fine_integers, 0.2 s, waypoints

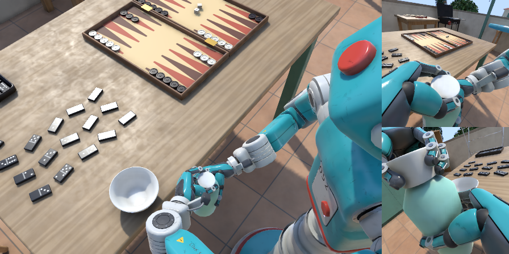R 314 -53 102, 47 83 -31, 87 -50 1, 51, tips 9 -3 82, 13 58 84, 2 57 83, -8 59 81, -18 59 72. L 299 -59 169, -81 -31 -50, -35 94 0, 20, tips 11 -13 81, 16 -41 82, 5 -45 82, -7 -30 39, -13 -25 36. Camera 366 231 772, -6 -57 -82, -100 10 0
31398,-5280,10216,-18588,-10853,-13581,5088,887,-336,8162,1347,5752,8437,224,5731,8328,-835,5872,8080,-1827,5912,7165,29929,-5875,16895,3756,-20656,2230,1966,1064,-1333,8144,1629,-4051,8194,496,-4526,8215,-726,-3013,3920,-1337,-2534,3635

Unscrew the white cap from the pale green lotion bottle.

31481,-5354,10195,-18692,-10717,-13525,3633,1688,4067,7455,1313,4035,8424,225,4143,7927,-745,4938,8007,-1833,5896,7170,29921,-6014,16936,4946,-20454,2907,487,1561,-5279,5730,1261,-1973,7072,289,-2411,7018,-686,-2869,3916,-1348,-2536,3475
